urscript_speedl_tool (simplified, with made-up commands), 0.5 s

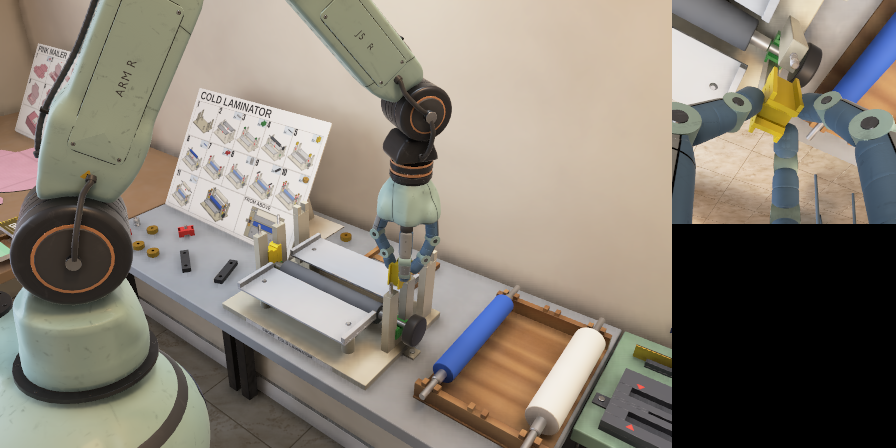R 103 475 709, 0 100 1, 78 0 -63, 21, tips 0 -23 148, 13 9 148, -13 9 148. Base. Camera 644, 0 49 87, 100 0 0

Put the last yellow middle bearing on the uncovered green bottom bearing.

speedl(in_tool([0.005, -0.002, 0.011, -0.06, -0.02, 0.00]), a=5)
rq_move(245)
set_thumb([0.000, 0.000, 0.000])
set_index([0.000, 0.000, 0.000])
set_middle([0.000, 0.000, 0.000])
set_base([0.000, 0.000, 0.000])
